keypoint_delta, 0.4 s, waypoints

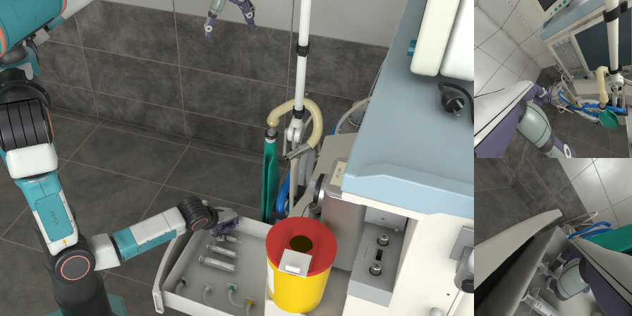R -41 1210 988, 24 97 -11, 42 0 91, 0, tips 14 39 120, 16 62 122, 6 34 80, -8 30 71, -16 31 62. L -17 618 1145, 0 100 0, -92 0 -39, 93, tips 15 10 122, 21 -103 119, 4 -105 123, -13 -106 119, -28 -101 98. Camera 1225, 0 67 74, 100 0 0

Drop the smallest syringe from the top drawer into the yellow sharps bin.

R500439497499500502500500502t501503499i500497499m501499494r500499494l500500496 L500500500
